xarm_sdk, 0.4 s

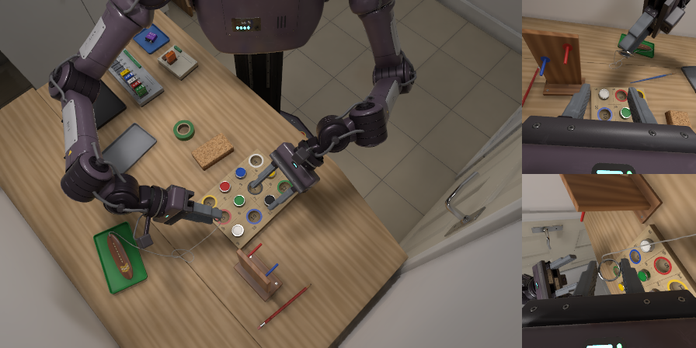R 516 -147 175, 12 81 -58, 0 -58 -81, 34. L 478 -22 192, 40 -74 -54, -84 -53 10, 54. Base. Camera 781 -39 1035, -39 1 -92, 8 100 -2
right.set_servo_cartesian([515.9, -147.3, 175.3, -125.4, -4.0, -5.6])
right.set_gripper_position(263)
left.set_servo_cartesian([478.1, -21.9, 192.4, 169.8, -56.5, -49.0])
left.set_gripper_position(421)
base.move(0.0, 0.0, 0.0)

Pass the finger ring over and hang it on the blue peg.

right.set_servo_cartesian([482.3, -132.4, 200.5, -112.2, -0.5, -1.5])
right.set_gripper_position(221)
left.set_servo_cartesian([458.9, -76.1, 206.3, 166.6, -53.4, -55.7])
